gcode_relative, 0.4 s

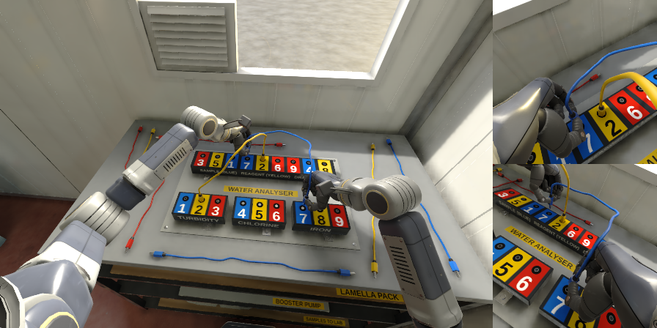R 460 -122 881, -2 34 -94, 99 17 4, 2, tips 18 34 107, 18 57 109, 7 45 62, -10 43 56, -22 42 51. L 639 50 883, -3 -38 -93, -98 18 -4, 2, tips 19 -34 107, 18 -57 108, 7 -45 63, -10 -43 56, -22 -42 51. Base. Camera 113 7 1387, 68 6 -73, 9 -100 0

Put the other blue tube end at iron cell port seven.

T1 G91 G1 X0.1 Y-0.5 Z-2.2 A0.0 B0.0 C0.0 S0.0
T2 G91 G1 X0.0 Y-0.2 Z-4.7 A0.0 B0.0 C0.0 S0.1
